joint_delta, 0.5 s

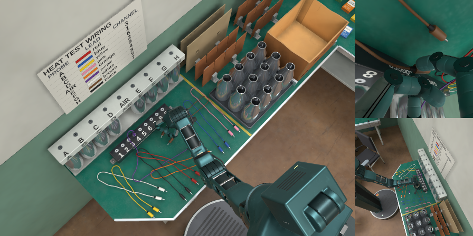R joints 20 31 74 -11 -80 -119, 580 -143 43, 19 36 -91, -28 91 30, 23, tips 0 30 106, 11 6 143, -15 8 141. Torso joints 646. Base. Camera 190 252 1505, 24 -30 -92, -77 -64 1

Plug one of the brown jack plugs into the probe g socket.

R456411630446624447485t500500500i496497497m504498498 B500500500
